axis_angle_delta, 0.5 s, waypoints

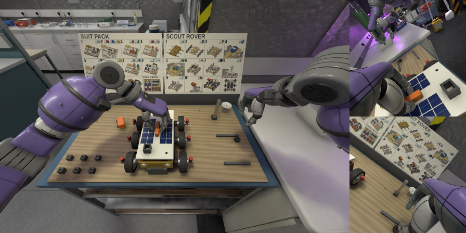R 458 -230 1030, 0 0 -100, 100 2 0, 19, tips 15 24 124, 16 71 125, 7 44 74, -10 40 66. L 460 62 977, 0 -1 -100, -1 100 -1, 9, tips 15 -34 124, 23 -58 125, 6 -58 125, -10 -42 56. Base. Head 0 45. Camera 166 0 1322, 71 0 -70, 0 -100 0

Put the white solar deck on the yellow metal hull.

right position: 0.0 0.0 0.0; thumb: 0.0 0.0 0.0; index: 0.0 0.0 0.0; middle: 0.0 0.0 0.0; ring: 0.0 0.0 0.0
left position: -0.1 -0.1 -0.3; rotation: -0.81 0.31 -0.50 0.9; gripper: 0.0; thumb: 0.2 -1.5 -0.5; index: -0.1 0.8 -0.3; middle: 0.0 0.7 -0.3; ring: 0.0 0.0 0.0
